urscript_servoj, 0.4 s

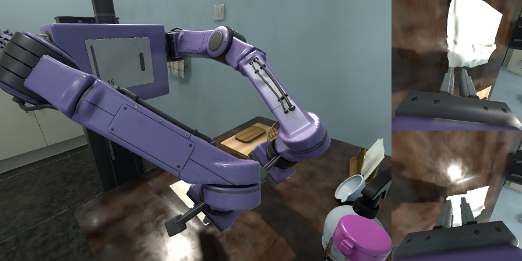R joints 95 3 45 48 3 -98 -39, 531 -48 48, -47 21 -86, -88 -12 45, 22. L joints 98 -4 22 42 19 -105 133, 543 120 46, -49 0 -87, -86 14 49, 18. Torso joints 689. Base. Camera 757 -278 419, -66 60 -45, 68 73 -1
servoj([1.6572, 0.0531, 0.7871, 0.8365, 0.0499, -1.7024, -0.6815]) # right
rq_move(197) # right
servoj([1.7170, -0.0736, 0.3783, 0.7351, 0.3259, -1.8406, 2.3212]) # left
rq_move(207) # left
set_torso([0.689])
set_base([0.000, 0.000, 0.0000])

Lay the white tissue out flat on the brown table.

servoj([2.0390, 0.1987, 0.6790, 1.5555, -0.3021, -1.0578, -0.6347]) # right
rq_move(148) # right
servoj([2.0324, 0.0077, 0.3925, 1.2714, -0.0263, -1.3082, 1.8023]) # left
rq_move(183) # left
set_base([0.000, 0.000, -0.0001])
